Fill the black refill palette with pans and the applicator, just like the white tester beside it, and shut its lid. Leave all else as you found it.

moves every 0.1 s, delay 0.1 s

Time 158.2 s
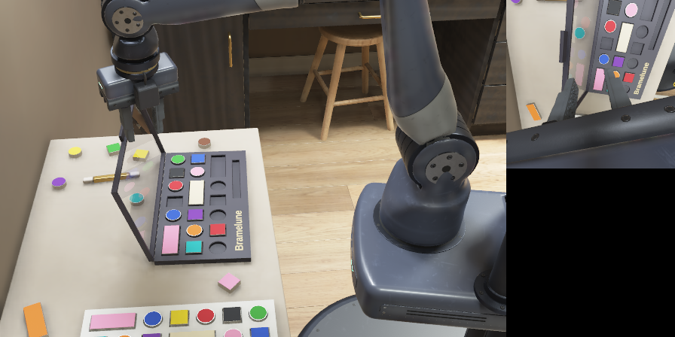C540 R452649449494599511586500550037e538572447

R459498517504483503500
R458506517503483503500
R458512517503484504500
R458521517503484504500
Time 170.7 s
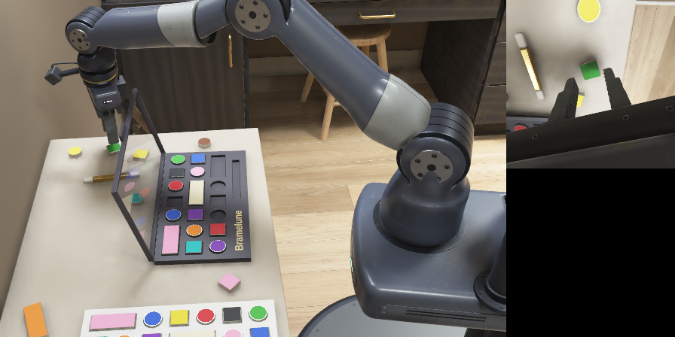C540 R425687497499600501461499592037e503604472

R502511500500499500500
R502516500
R501516500
R501513500
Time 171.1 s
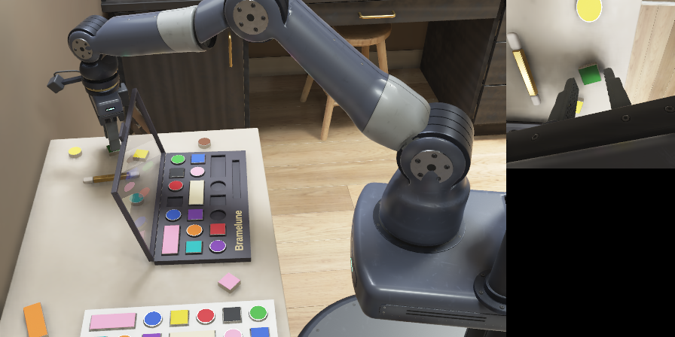C540 R426693497500600501460499591037e502605472

R501508500
R501504500
hold
hold
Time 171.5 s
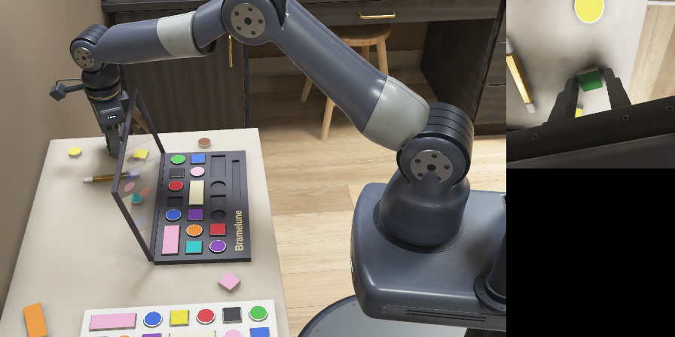C540 R426696497500600501460499592037e501607473

R501499500500500500486
hold
hold
hold
R501498500
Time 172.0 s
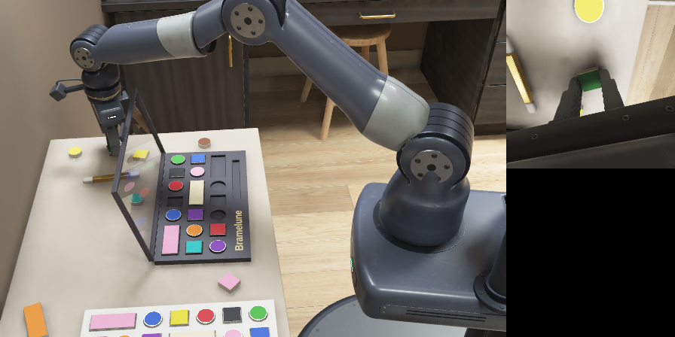C540 R426696497500600501460499592026e501607473

R501493500500500500495
R500486500
R499478500
R499471499499501501500
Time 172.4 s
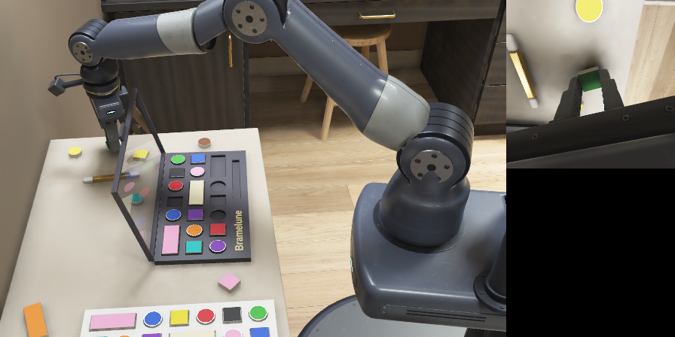C540 R425692497500600501460499592026e501606472

R499461497499503501500
R500453494500503501500
R503449490500503501500
R507449486500504500500
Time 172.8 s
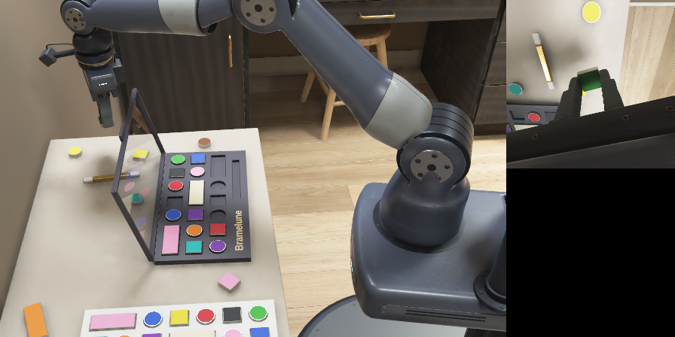C540 R425674495498600500463499593026e505601471

R512451483500505500500
R517456481499505500500
R526461478499505500500
R533470477500505500500
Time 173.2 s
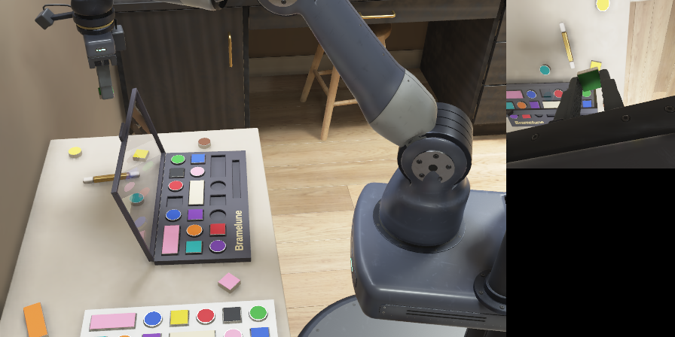C540 R431654488498600500470500595026e512591466

R540483477500506500500
R544496477500506500500
R544510478500506499500
R542521479500506499500
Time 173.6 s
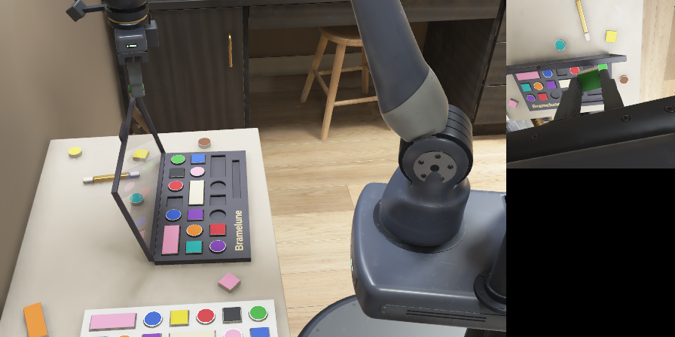C540 R449649478497600500479499598026e529577459

R538529480499505499500
R534533480499504499500
R531537480500504499500
R528539481500504500500
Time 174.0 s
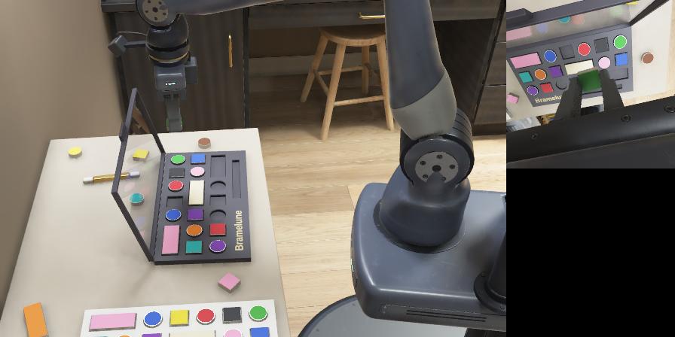C540 R465663469498600500486500599026e541571455

R526541481500504500500
R525541483500504499500
R522537485500503499500
R519532487500503499500
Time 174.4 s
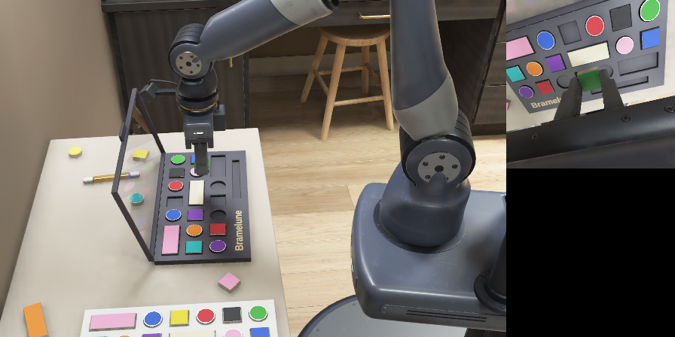C540 R476681461499600501492499600026e543571452

R514523490
R510516494500502500500
R505507498
hold
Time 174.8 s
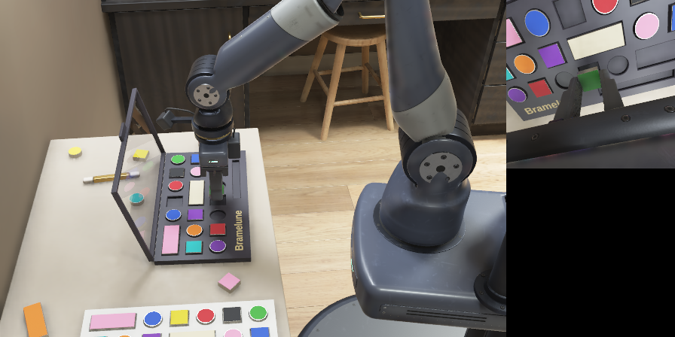C540 R481690457500600501495499600026e541571451

R501500500
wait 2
R500503501
R501506501
R501507501
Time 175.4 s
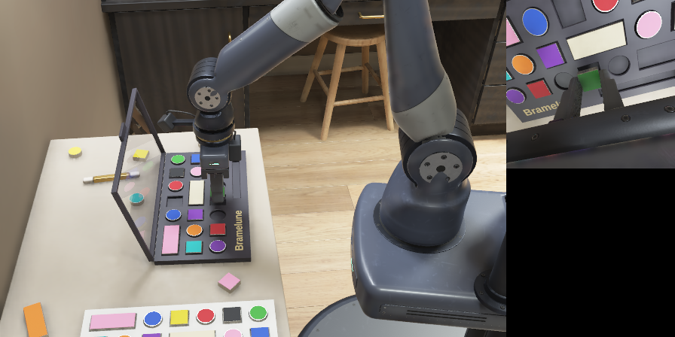C540 R481691457500600501495499600026e540572451

R501506500
R500505500
R500504500500500500510
R500502501499500500504
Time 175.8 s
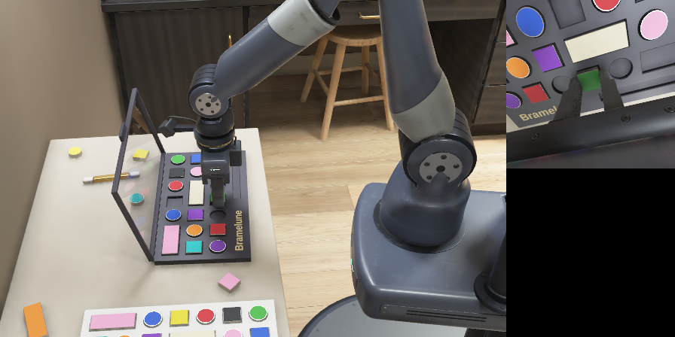C540 R481694457500600501495499600026e538572452

hold
R501494500
R501487501
R499481507
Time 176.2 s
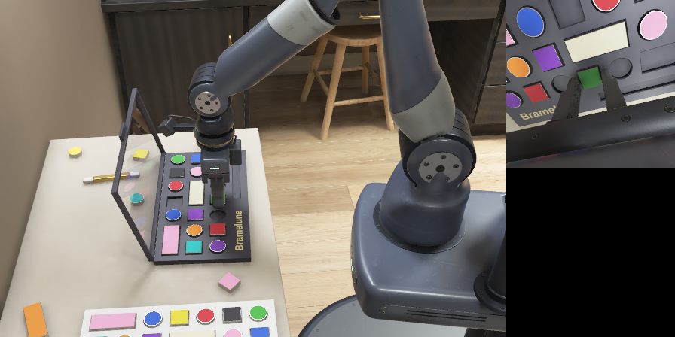C540 R481693457500600500495500600030e538572452

R497477515500500500507
R495479529
R492483540
R491490546
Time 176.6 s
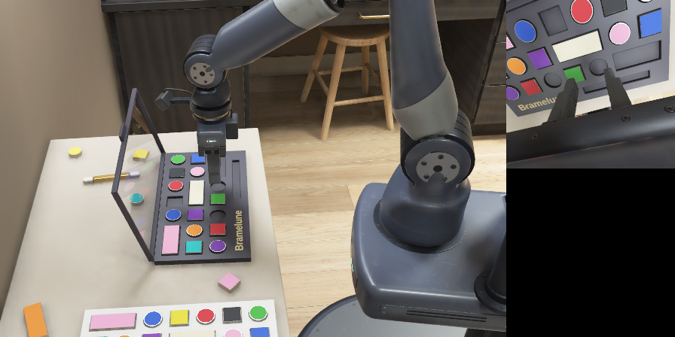C540 R479684466500600500495500600037e543571454

R490496548
R490501548
R491505547
R492508543
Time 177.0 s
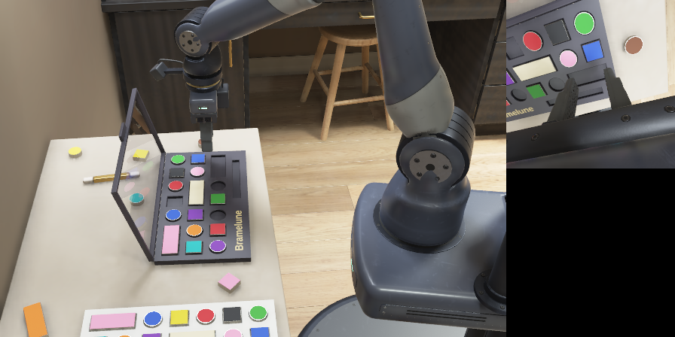C540 R475683487500600499495501600037e539573461

R493509536
R495509525
R497508517
R499504508
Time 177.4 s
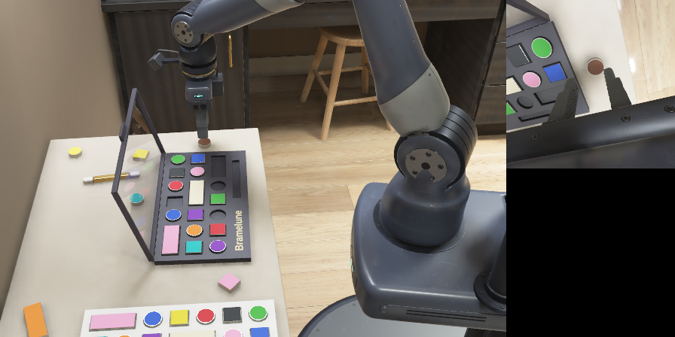C540 R472687501500600500495500600037e533578470

hold
hold
hold
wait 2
R501500499
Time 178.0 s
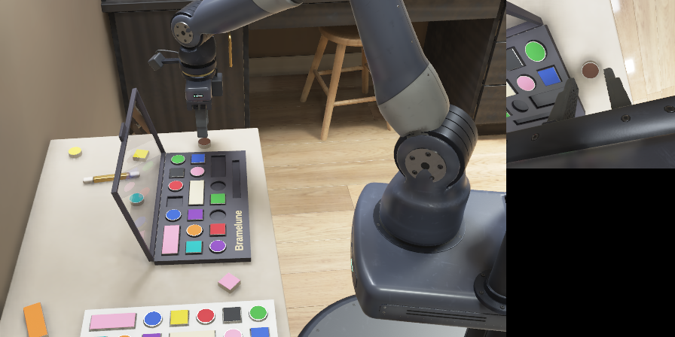C540 R472687503500600500495500600037e532579471

hold
hold
hold
R501507500
R501515500
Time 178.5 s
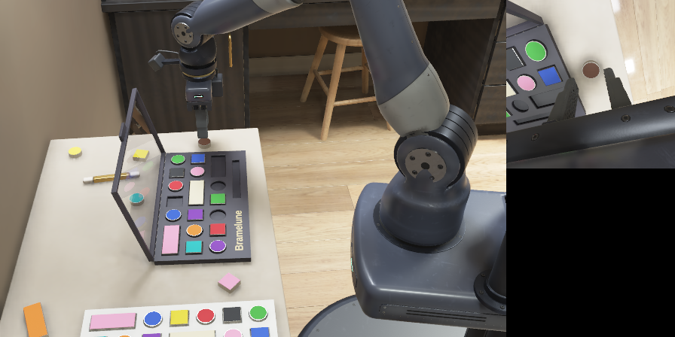C540 R472688502500600500495500600037e532579471

R501518500
R501515500
R501510500
R501506500
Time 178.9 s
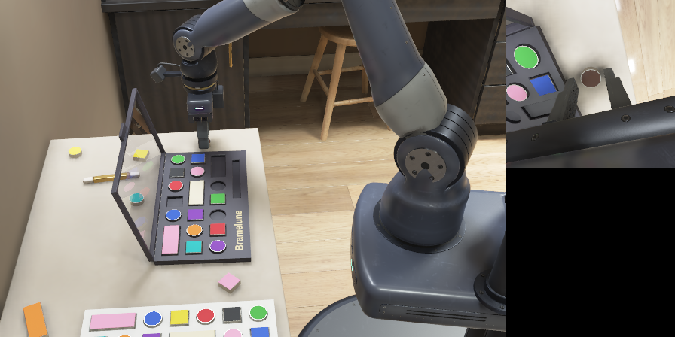C540 R472695502500600500495500600037e529581472

R501503500
hold
hold
R500499500500500501485
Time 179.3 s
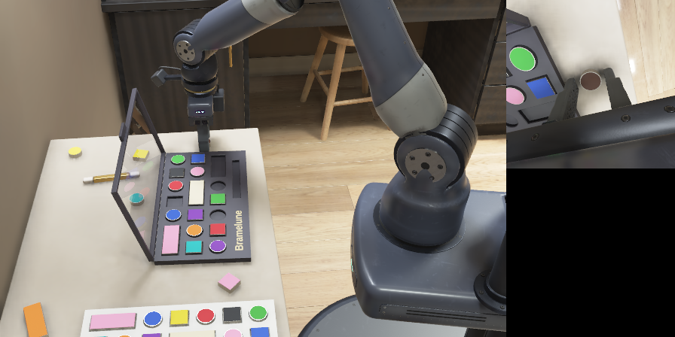C540 R472696502500600500495500600037e528581473

hold
hold
hold
R501498500
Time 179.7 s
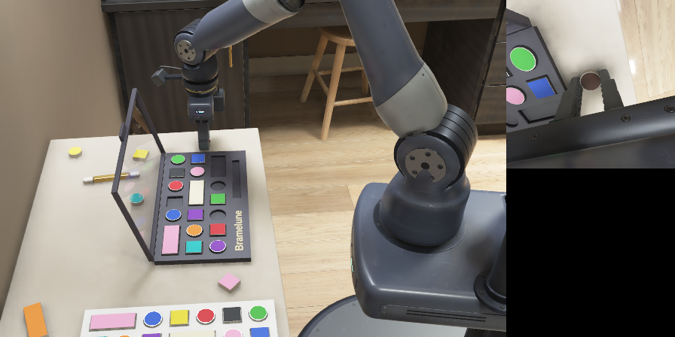C540 R472696502499600500495500600026e528581473

R501493500500500500495
R501487499
R502482492
R504481483
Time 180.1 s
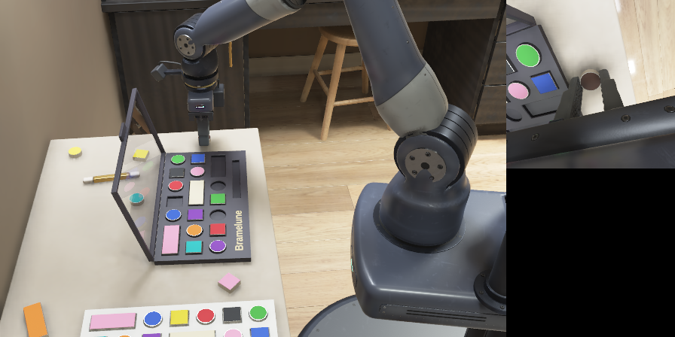C540 R472693502499600500495500600026e529580472

R508484469
R511489458
R512495454
R512500453
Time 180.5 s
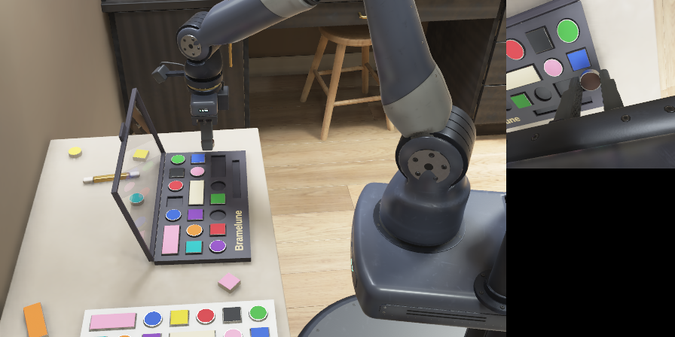C540 R475687487499600500495500600026e536575464

R510504459
R509507465
R507508474
R505507484
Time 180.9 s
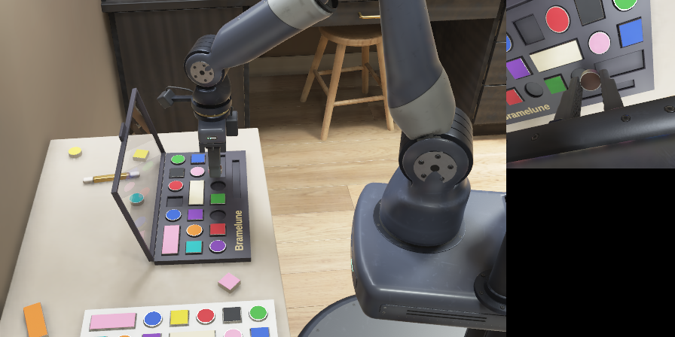C540 R480689470499600500495500600026e540572457

R502504493500500500500
hold
hold
hold
hold
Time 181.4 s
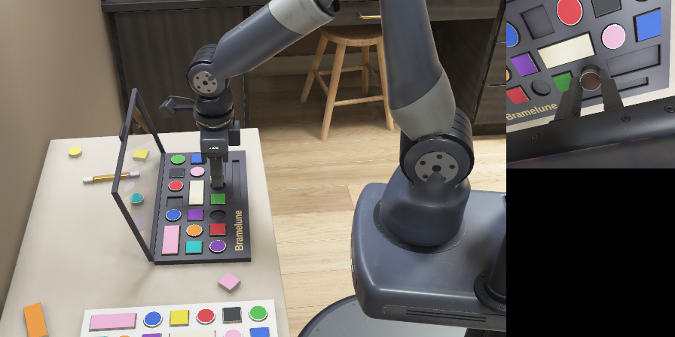C540 R481690467499600500495500600026e540572455

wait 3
R501503501
R501506501
R501507501
R500507500
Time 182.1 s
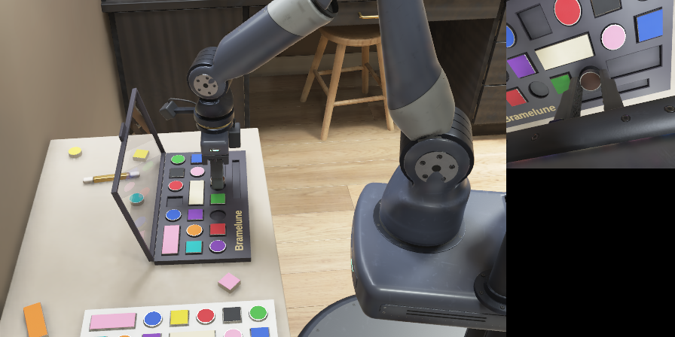C540 R481692467499600500495500600026e539572455

R500506500
R500504500500500500510
R501502501500500500504
hold
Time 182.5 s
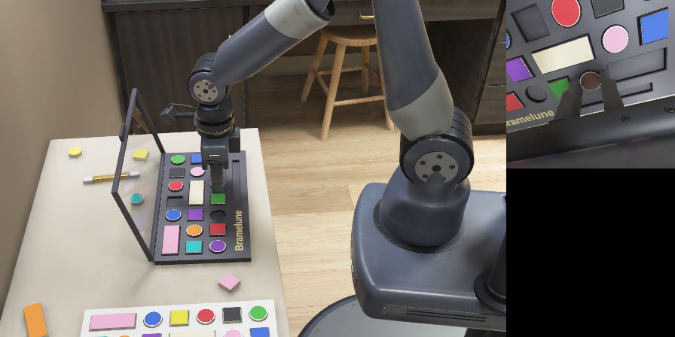C540 R481695467499600500495500600030e537573456

hold
R500499500
R500494500
R500488499
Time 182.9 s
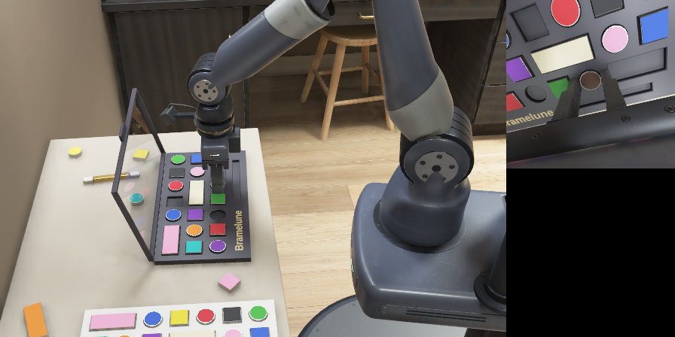C540 R481694467500600500495500600030e537573456

R500486490500499500500
R501487479500498500540
R500489465500497501540
R499491455500497501540
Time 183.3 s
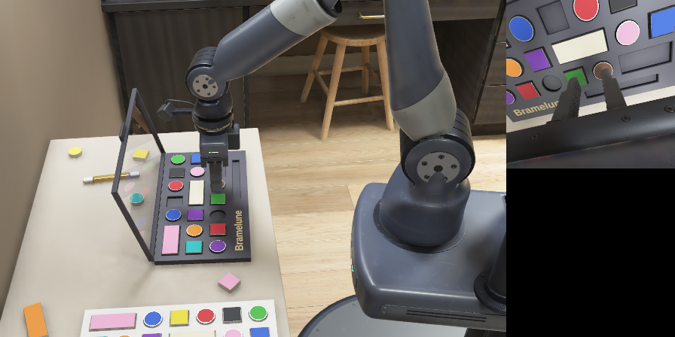C540 R481689461499600500493499600035e541572453

R498493451500497501538
R496494450499496502500
R494494450499496502500
R492495450499496501500
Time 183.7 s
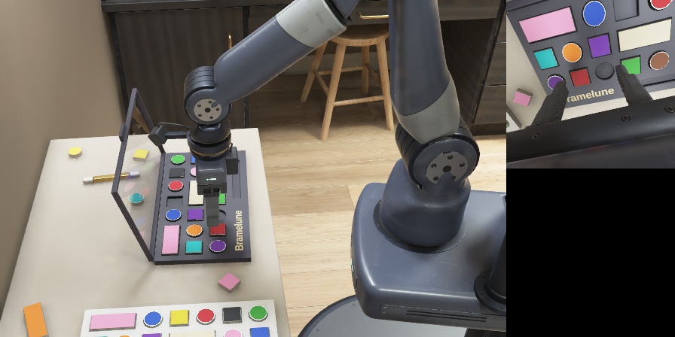C540 R479686439497600500488499599071e543570446

R488496451499496501500
R484496453499496502500
R479495455499495502500
R473496458499495501500
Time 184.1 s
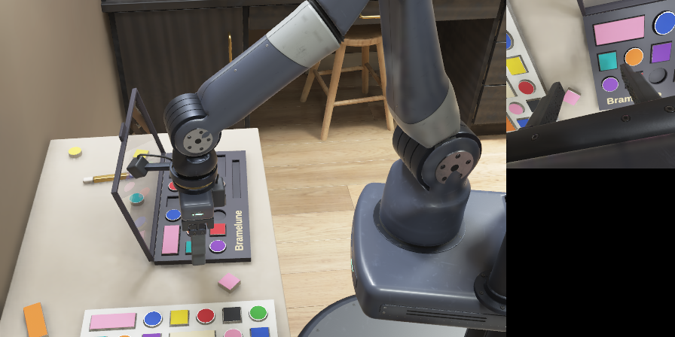C540 R474684417495600500482499598077e540572439

R467497462499495501500
R463498468499495502500
R458498474499495502500
R454499478499496502500
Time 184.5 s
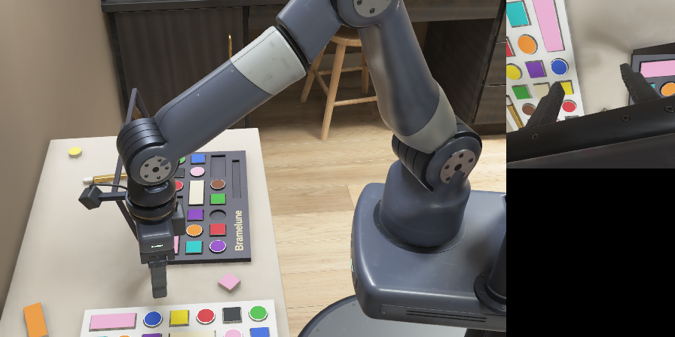C540 R458683401493600499474500597077e530578431

R453500483499496502500
R451502486499495502500
R450504489499495502500
R451505492499495502500
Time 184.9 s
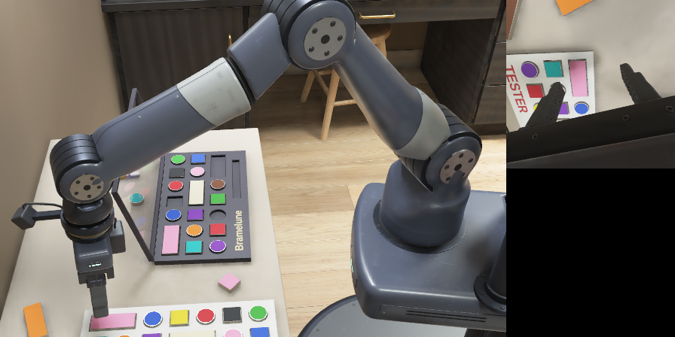C540 R437683393491600497468500595077e516589425

R457506494499496503500
R463506496499496503500
R472505498500497502500
R482505499500498501500
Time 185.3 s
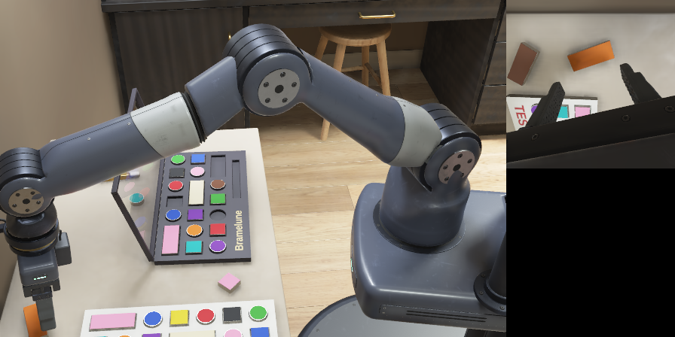C540 R419686390489599496461500592077e503605422

R492502499
hold
hold
R501499501
hold
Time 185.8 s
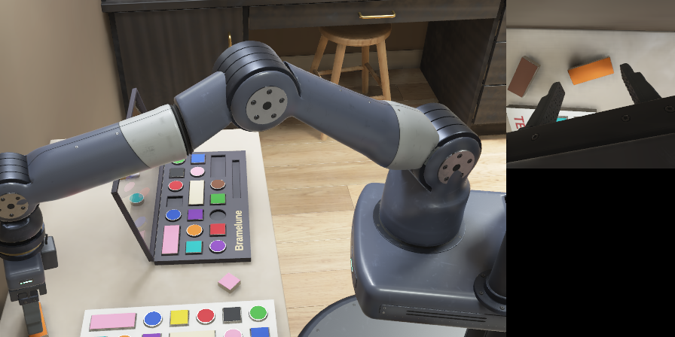C540 R415688390489599496460499592077e499610421

hold
hold
R501498501
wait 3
R501507500500499500500
R500514500500498500500
R500516500500498501500
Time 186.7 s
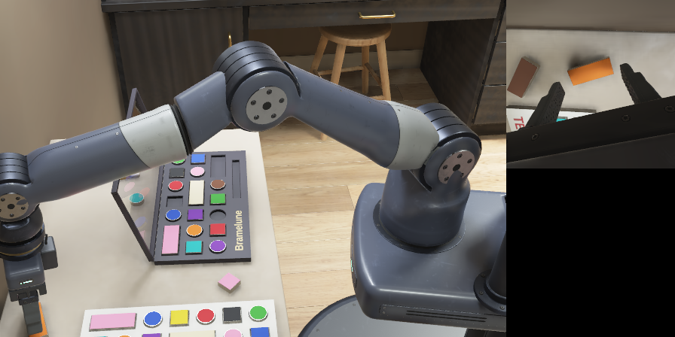C540 R415689390489599496460499592077e499611421

R500513500499499501500
R501510500
R500506501
hold
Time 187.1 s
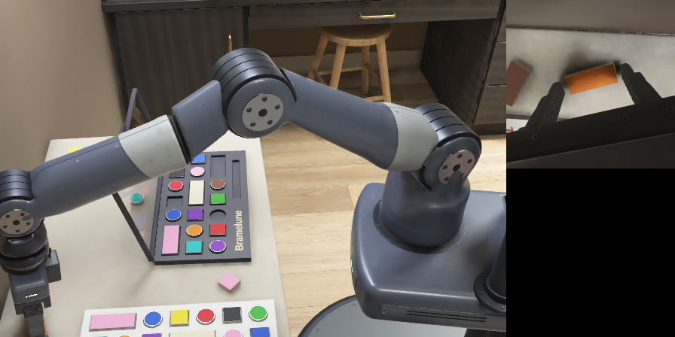C540 R415695389488599495458500591077e498613421

R500499500
R501499500500500500485
hold
hold
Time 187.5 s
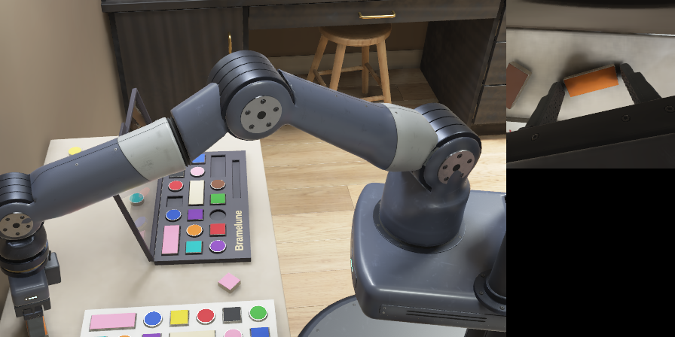C540 R415696389488599495458500591075e498614421

hold
R501497501
R501492501500500500494
R503487502
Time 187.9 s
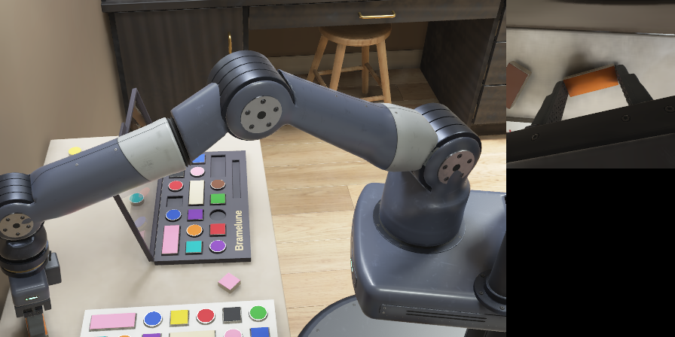C540 R415696389488599495458500591066e498613421

R509485502
R518485503500501500500
R532484504500503500500
R545484506500504500500
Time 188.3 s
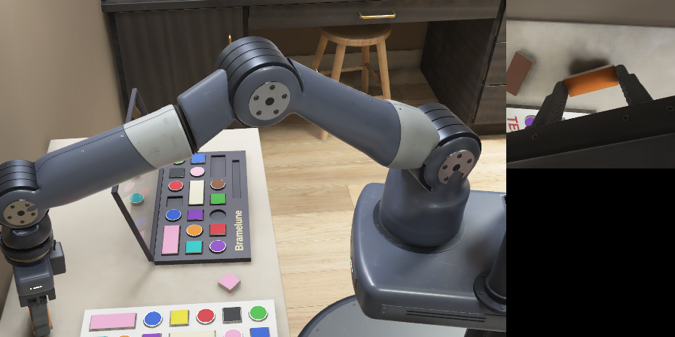C540 R419690390488599495459500591066e501607422

R552486509500505500500
R553490512500505500500
R551493514500505499500
R550494518500505499500
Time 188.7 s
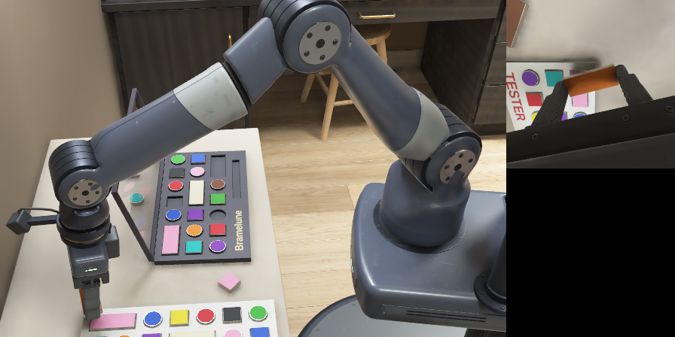C540 R439685394487599496465499594066e517589425

R548496523500505499500
R546498528500505500500
R542499534500505500500
R537500539501505499500
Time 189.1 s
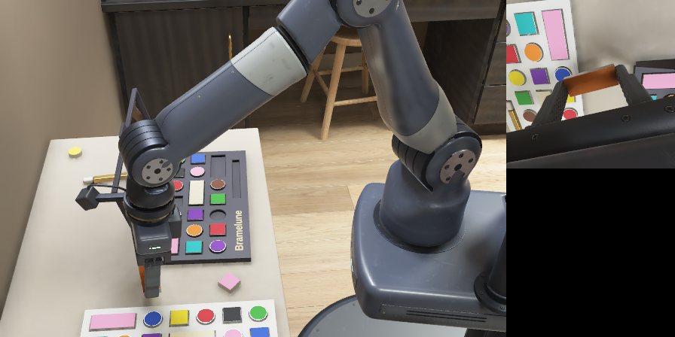C540 R460683403487599496473500596066e532577432

R531501544501505499500
R525501547500504499500
R519502549500504500500
R515502551500504500500
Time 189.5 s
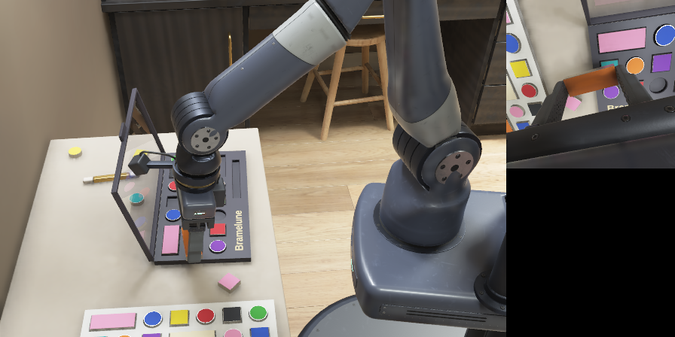C540 R474684422488599497480500598066e543571440

R511502553500504500500
R507503552501504500500
R505503553501504500500
R504503553501504500500
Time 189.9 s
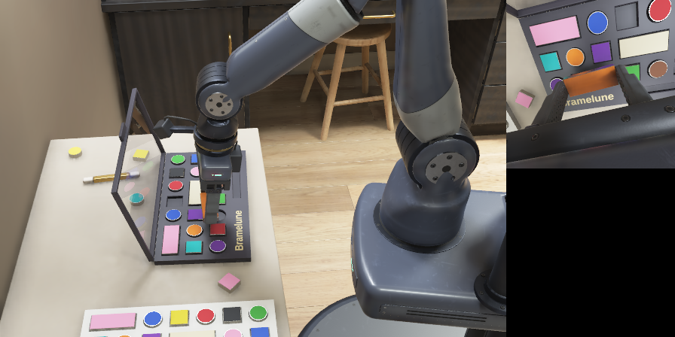C540 R478685445487599498486500599066e548569448

R502504552501504500500
R501506552501504500500
R500507548500503500500
R500507541500503500500
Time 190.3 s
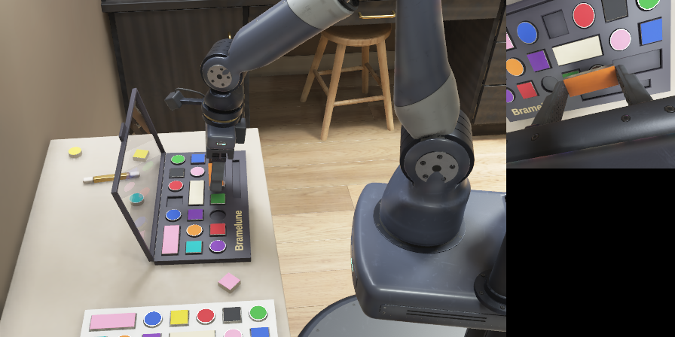C540 R480687468487599499492500600066e546570455

R500506531
R500504520501501500500
R500502510
hold
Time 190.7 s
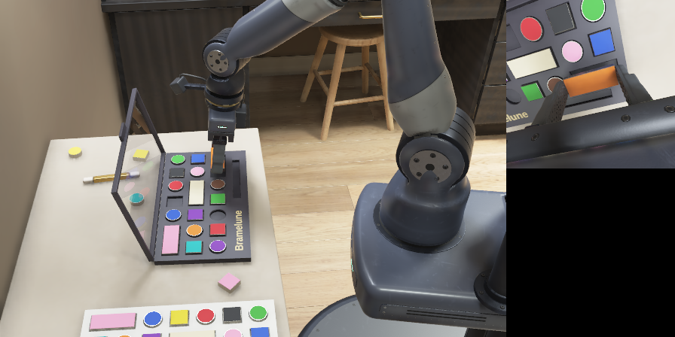C540 R480690482487599499495500600066e542572460

hold
hold
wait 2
R500500499
hold
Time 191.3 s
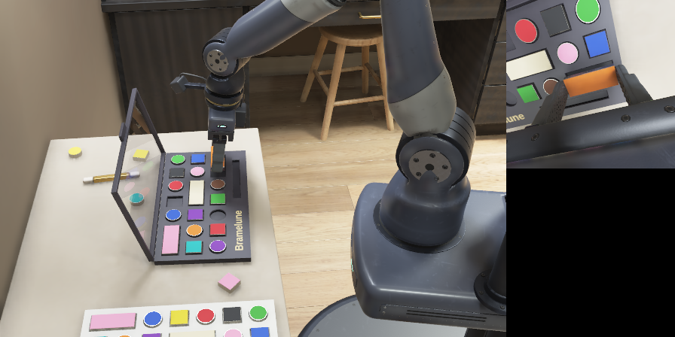C540 R479690482487599500495500600066e542572461

hold
hold
R501503500
R501507500
R500508501
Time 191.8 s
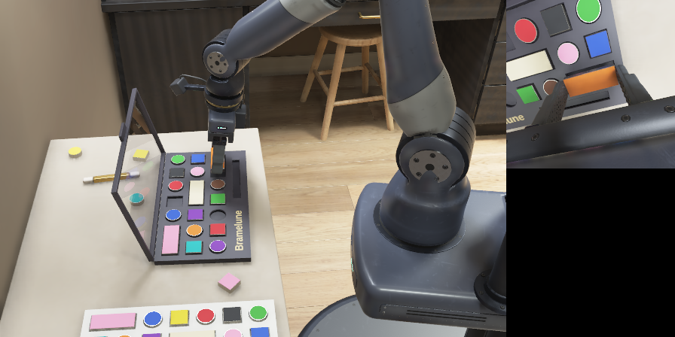C540 R480691482487599500495500600066e542572461

R500506501
R501505500
R501504500500500500510
R500502500500500500504
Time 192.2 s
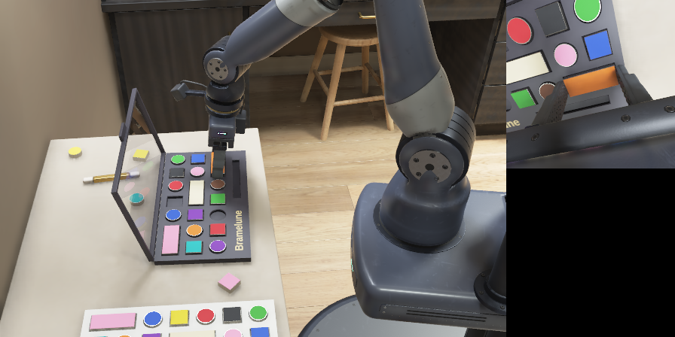C540 R480694482487599500495500600066e540573462

R500499500
R500494500
R499488502
R495486508
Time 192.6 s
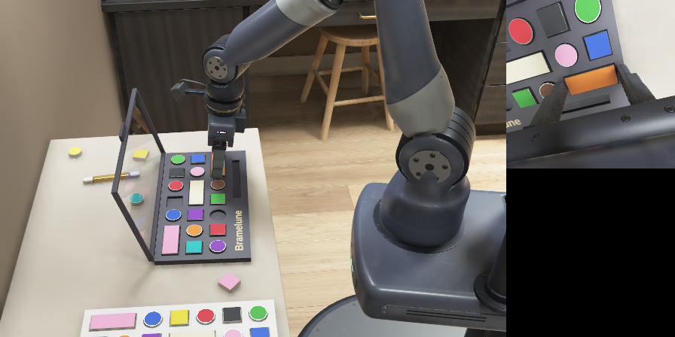C540 R479693482487599500495500600070e540573462

R488487517500500500467
R480489529
R474492537
R470494540
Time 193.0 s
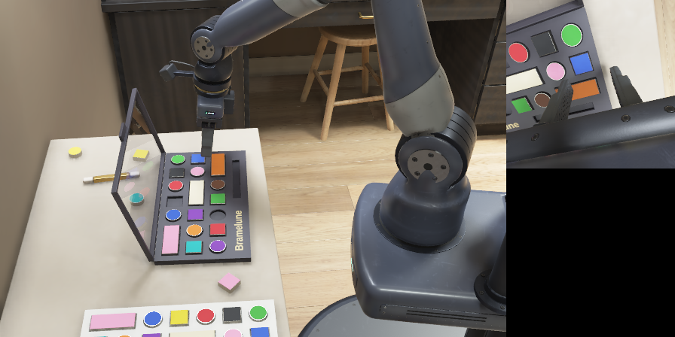C540 R473687492487599500495500600048e539573464

R468495538
R465496534
R461496531
R457497524500500500500
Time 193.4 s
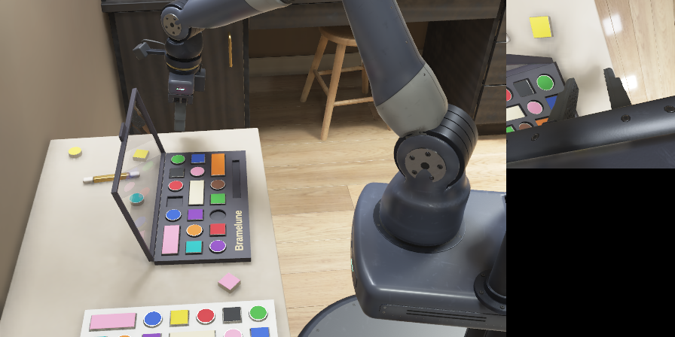C540 R457685507488599499495500600037e529581473

R454497516
R452498506501500499500
R451498499
R450499493
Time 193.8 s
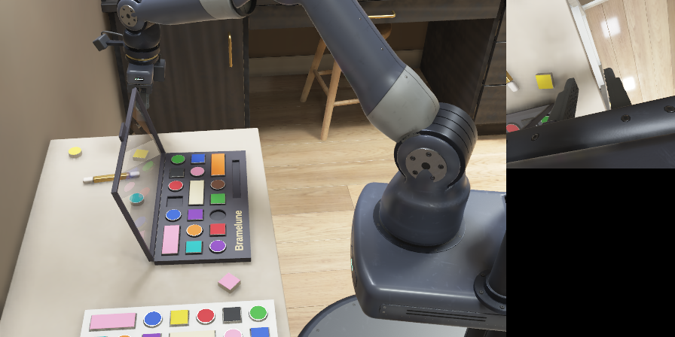C540 R437685513490599500495500600037e515593478

R452499489
R453500483
R456500479
R465503475
